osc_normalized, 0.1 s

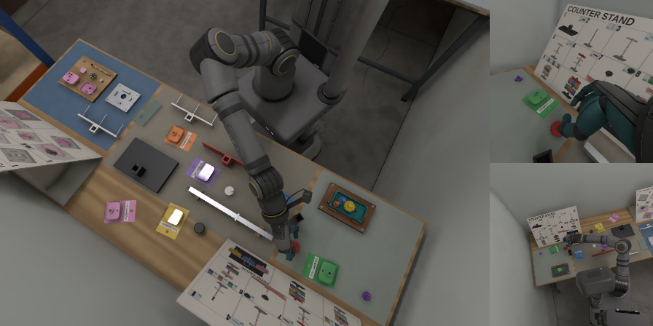R 386 429 895, -31 40 -86, 80 60 -1, 10, tips 15 23 90, 15 56 91, 5 37 62. Base. Camera 493 375 1640, -20 -26 -95, -75 66 -2

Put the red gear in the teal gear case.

[0.007, 0.000, -0.087, 0.001, -0.003, 0.005, 0.76, 0.000, 0.000, 0.000, 0.000, 0.000, 0.000, 0.000, 0.000, 0.000, 0.000, 0.000, 0.000]
